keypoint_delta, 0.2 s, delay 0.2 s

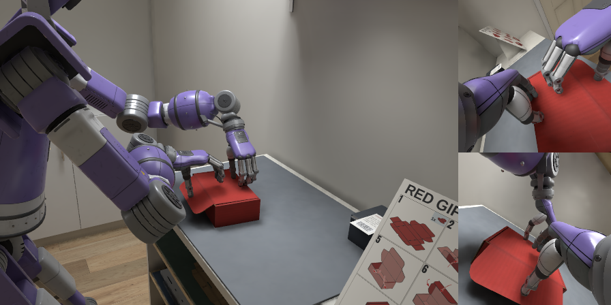R -48 500 1026, 44 88 17, 82 -47 31, 75, tips 10 -13 122, 21 77 125, 4 77 125, -13 77 121. L 37 504 1061, 0 100 0, -46 0 89, 36, tips 15 -22 125, 21 -73 125, 4 -72 125, -12 -73 122. Base. Camera 1411, 1 37 93, 100 -2 0

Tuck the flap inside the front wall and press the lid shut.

R498510498514496505501496501t500507502i500500500m501499500r500500500 L500503500497500505501501497t499503500i500498501m500500500r500500500
